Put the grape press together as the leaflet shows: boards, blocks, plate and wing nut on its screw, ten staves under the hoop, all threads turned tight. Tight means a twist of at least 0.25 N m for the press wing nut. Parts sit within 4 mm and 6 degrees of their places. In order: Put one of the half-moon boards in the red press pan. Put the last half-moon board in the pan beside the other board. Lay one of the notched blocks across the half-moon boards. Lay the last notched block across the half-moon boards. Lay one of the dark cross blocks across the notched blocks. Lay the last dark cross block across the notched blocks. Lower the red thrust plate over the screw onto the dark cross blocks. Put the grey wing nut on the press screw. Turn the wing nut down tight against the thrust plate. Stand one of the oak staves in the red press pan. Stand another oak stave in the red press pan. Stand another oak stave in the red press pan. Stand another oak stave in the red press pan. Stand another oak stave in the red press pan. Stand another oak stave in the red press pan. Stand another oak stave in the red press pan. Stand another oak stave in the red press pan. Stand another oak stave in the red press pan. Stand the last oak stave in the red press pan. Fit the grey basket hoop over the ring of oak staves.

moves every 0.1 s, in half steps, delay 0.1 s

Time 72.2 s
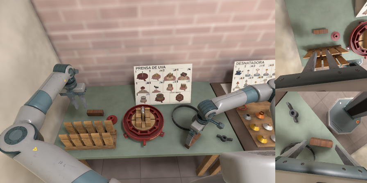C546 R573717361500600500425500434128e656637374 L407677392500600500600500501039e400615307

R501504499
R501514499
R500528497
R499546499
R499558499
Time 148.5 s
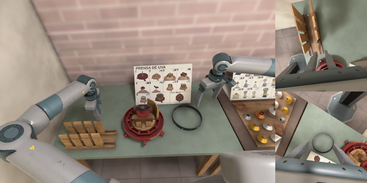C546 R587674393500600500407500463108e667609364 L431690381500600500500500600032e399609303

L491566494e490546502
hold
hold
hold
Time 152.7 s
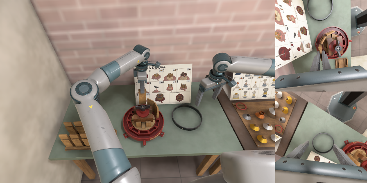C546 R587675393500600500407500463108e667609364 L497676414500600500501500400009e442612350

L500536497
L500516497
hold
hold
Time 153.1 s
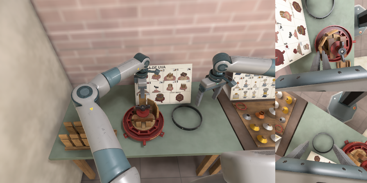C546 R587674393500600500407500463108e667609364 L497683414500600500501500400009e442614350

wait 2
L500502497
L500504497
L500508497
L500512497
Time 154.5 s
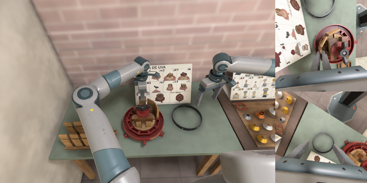C546 R587675393500600500407500463108e667609364 L497688414500600500501500400009e441617351

L500514497
L500514497
L500516497
L500516497
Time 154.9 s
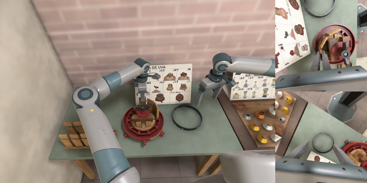C546 R587675393500600500407500463108e667609364 L497690414500600500501500400009e441618351

hold
L500500497
hold
hold
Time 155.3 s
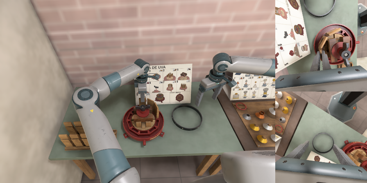C546 R587674393500600500407500463108e667609364 L497691414500600500501500400009e441619351

hold
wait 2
L500500500500500500523
hold
hold
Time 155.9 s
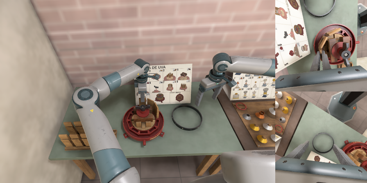C546 R587674393500600500407500463108e667609364 L497691414500600500501500400026e441619351

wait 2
L500500497
L500496497
L500486497
L500472497
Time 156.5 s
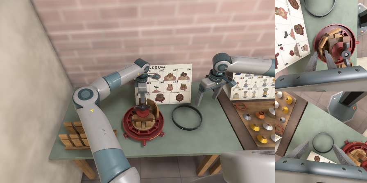C546 R587675393500600500407500463108e667609364 L497691414500600500501500400032e441619351

L496450496
L490430490500496500500
L464422471500476500500
L436428449500452500500
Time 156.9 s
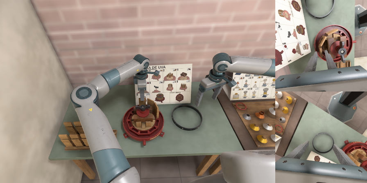C546 R588675393500600500407500463108e667609364 L497683413500600500503500400032e441615350

L417452433500422500500
L411476428500402500500e418472432
L414498430497388500500
L420508433497382500500
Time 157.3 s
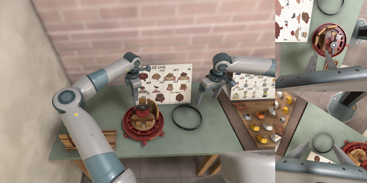C546 R587674393500600500407500463108e667609364 L484675404500600501543501410032e430610341

L423514436499380499500
L424516437500380500500
L423520436500378500500e437500433
L423520436500378500500e440500430
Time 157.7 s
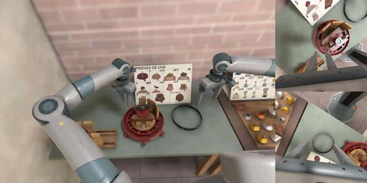C546 R587674393500600500407500463108e667610364 L472677393500600500590500456032e418609330

L424520437500378500500e442500427
L424520437499380499500e445504427
L424520437499380499500
L423520436499380499500
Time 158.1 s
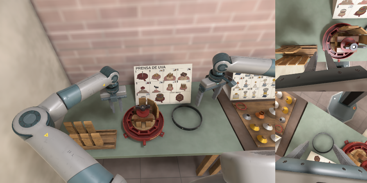C546 R587674393500600500407500463108e667609364 L458681382501600500595499530032e406609315

L424520437499380501500
L424520437499380501500
L424524437499380501500e458518423
L420528433500380500500e458522414
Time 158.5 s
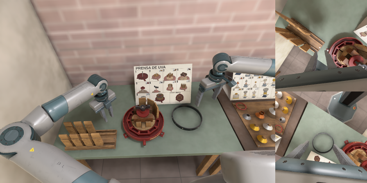C546 R587674393500600500407500463108e667609364 L445684372500600500556500583032e398612302

L411540428500392500500
L409554425500408500500
L424574437499438501500
L450584457499466501500
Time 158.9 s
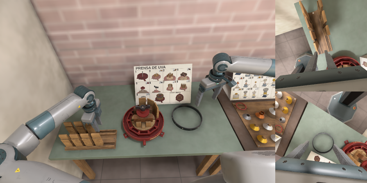C546 R587674393500600500407500463108e667609364 L431691361500600501505499600032e391619286

L476578476
L491560489
L499536496
L500518497500500500500
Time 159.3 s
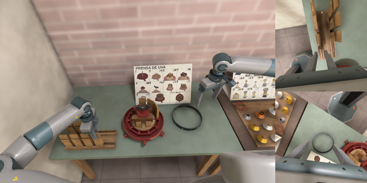C546 R587674393500600500407500463108e667609364 L428702359500600500499500600032e390623284

hold
hold
hold
L501500499500500500468
hold
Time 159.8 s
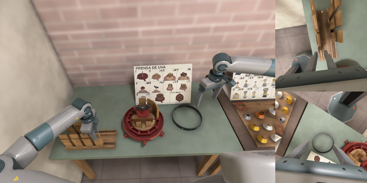C546 R587674393500600500407500463108e667609364 L428703359500600500499500600032e390624284

hold
hold
L500492497
L500478497
L503450500e501478496
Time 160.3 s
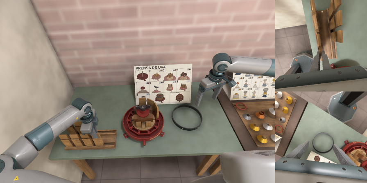C546 R587674393500600500407500463108e667609364 L428702358500600500499500600009e390624283

L509418506500502500500
L521388518500516500500
L541368535500536500500
L561362552500562500500e536428569
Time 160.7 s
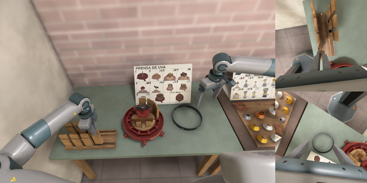C546 R587674393500600500407500463108e667609364 L429692359500600500501500600009e390620284

L573368563500586500500e546426584
L582380568500602500500e555424590
L586390572500612500500
L587396574500614500500
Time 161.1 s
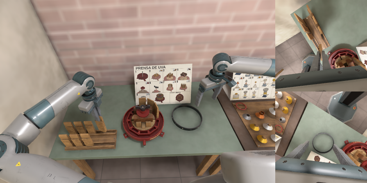C546 R587675393500600500407500463108e667609364 L441668370500600500548500588009e399605300

L589400575501616499500
L589402575501616499500
L589402575501616499500e582452591
L589402575503616500500e590452591
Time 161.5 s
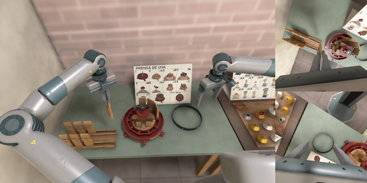C546 R587674393500600500407500463108e667609364 L453654381500600499587500548009e407599311

L590402577503616500500e597454586
L592410578503616500500e604460588
L596424582500616500500e614462586
L594464581500610500500e609472578
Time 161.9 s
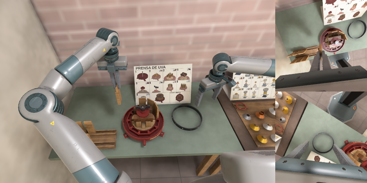C546 R587675393500600500407500463108e667609364 L469636396500600499598499478009e427590329

L586522575503604500500e586500570
L567582557503588500500
L543630539503568500500
L523658520501544499500
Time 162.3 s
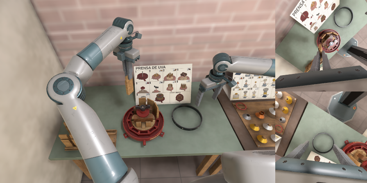C546 R588675393500600500407500463108e667609364 L481637407500600499575500433009e437590337

L509672508501524499500
L503670500
L503656497
L501630496
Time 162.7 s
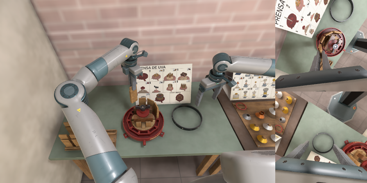C546 R587674393500600500407500463108e667609364 L484663410500600500560500420009e434604342

L501596496
L500562497
L500532497
hold
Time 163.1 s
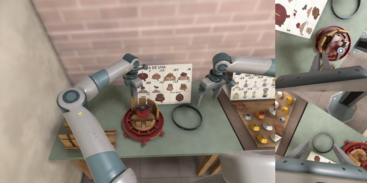C546 R587674393500600500407500463108e667609364 L484681410500600500560500420009e431613343

hold
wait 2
L500502497
L497506497
L497510497
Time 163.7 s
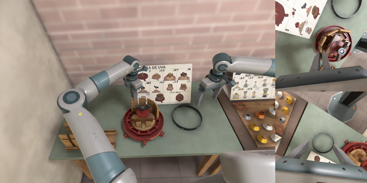C546 R587675393500600500407500463108e667609364 L484683410500600500560500420009e431614343

L497512497
L500514497
L500514497
L501516499
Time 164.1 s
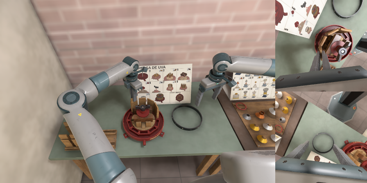C546 R587674393500600500407500463108e667609364 L484685410500600500560500420009e431615343

L501516499
L500516497
L500514497
L500514497
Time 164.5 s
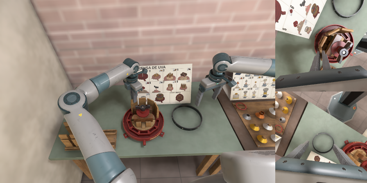C546 R587674393500600500407500463108e667609364 L484687410500600500560500420009e431616344

L500516497
L501516499
L500516500
L501516499
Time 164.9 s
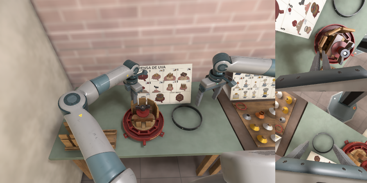C546 R587674393500600500407500463108e667609364 L484690410500600500560500420009e430617344

L500516497
L500512497
hold
L499500499
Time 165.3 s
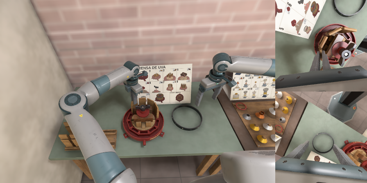C546 R587674393500600500407500463108e667609364 L484691410500600500560500420009e430618344

hold
hold
hold
hold
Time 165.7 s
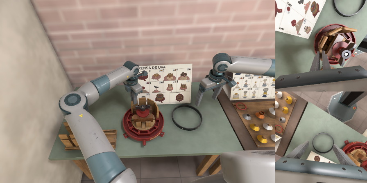C546 R587675393500600500407500463108e667610364 L484691410500600500560499420009e430618344

hold
L501500499500500500523
hold
hold
hold
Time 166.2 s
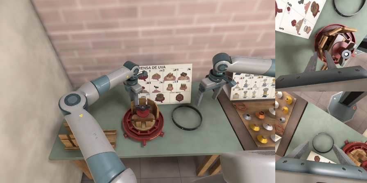C546 R587674393500600500407500463108e667609364 L484691410500600500560500420032e430618344

L500500497
hold
L500494497
L500482497
L500464497
L497440497
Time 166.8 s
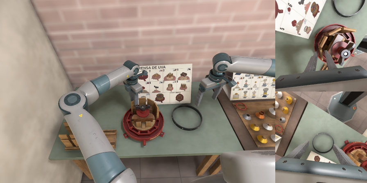C546 R587675393500600500407500463108e667609364 L484689410500600500560500420032e430617344

L487420493500504500500
L462406482500508500500
L429410467500516500500
L390440452500526500500
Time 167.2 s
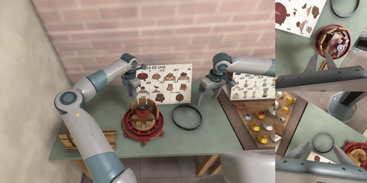C546 R588675393500600500407500463108e667609364 L481677408501600500558500418032e429613342

L362476441499536501500e411498416
L349512434499542501500
L345532433499544501500
L346546431499544501500
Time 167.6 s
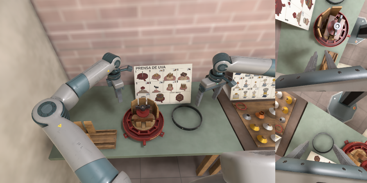C546 R587674393500600500407500463108e667609364 L460673399500600500541500409032e417611329

L348550433500544500500
L348554433500544500500
L349558434501542501500e434540399
L353568435500538503500
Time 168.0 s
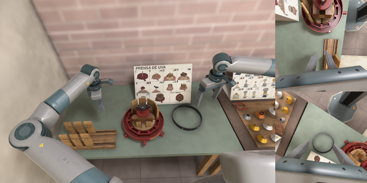C546 R587674393500600500407500463108e667609364 L435681389501600500517500401032e402619313

L369578442500530503500
L403588456
L439590471
L470580485
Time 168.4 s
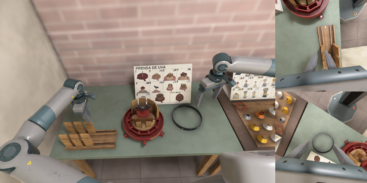C546 R587674393500600500407500463108e667609364 L415693380500600500502500400032e394625299

L487562493
L497536497
L501518499500500500500
hold
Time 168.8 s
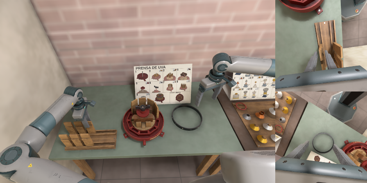C546 R587674393500600500407500463108e667609364 L412703379499600500501500400032e393630296

hold
hold
L500500497500500500468
hold
hold
